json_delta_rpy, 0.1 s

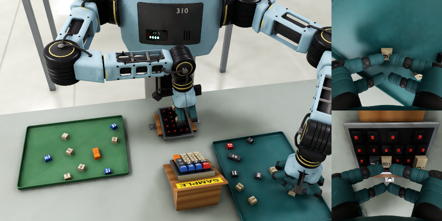R 305 52 31, -2 9 -100, -98 -19 0, 8, tips 19 -13 109, 19 11 109, -19 8 108, -19 -8 108. L 536 340 4, -6 3 -100, -45 -89 0, 6, tips 19 11 108, 19 -11 108, -19 -9 107, -19 10 107. Base. Camera 1044 -3 781, -72 -1 -70, -1 100 0

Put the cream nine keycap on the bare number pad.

{"right": {"position": {"x": 0.1, "y": 0.0, "z": -1.0}, "grip": 0.00, "thumb": {"thumb_x": 0.0, "thumb_y": -1.4, "thumb_z": 2.1}, "index": {"index_x": 0.0, "index_y": 2.2, "index_z": 4.0}, "middle": {"middle_x": 0.0, "middle_y": 1.8, "middle_z": 3.4}, "ring": {"ring_x": 0.0, "ring_y": -1.8, "ring_z": 3.4}}, "left": {"grip": 0.00}}
